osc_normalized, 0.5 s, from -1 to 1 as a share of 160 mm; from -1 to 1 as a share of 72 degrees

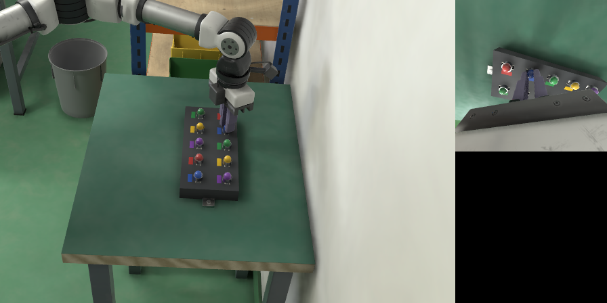R 857 13 853, 0 0 -100, 31 -95 0, 13. Camera 577 -927 1701, 21 69 -69, 97 -22 8

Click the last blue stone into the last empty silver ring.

[0.000, 0.001, 0.012, 0.000, 0.000, 0.000, 0.26]
